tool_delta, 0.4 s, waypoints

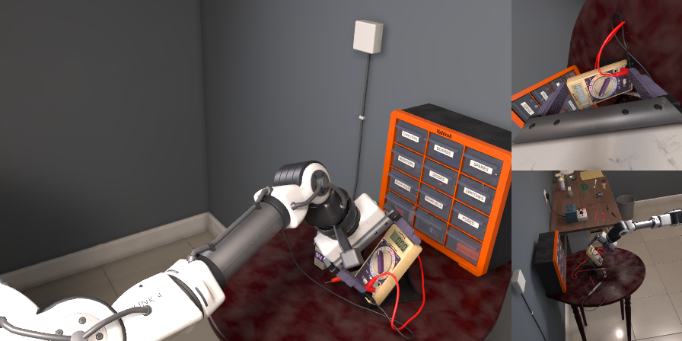R 218 486 650, 67 73 17, -71 69 -17, 110. Camera 1320, 0 44 90, 100 -1 0

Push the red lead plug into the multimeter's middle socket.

R501511517503501500499
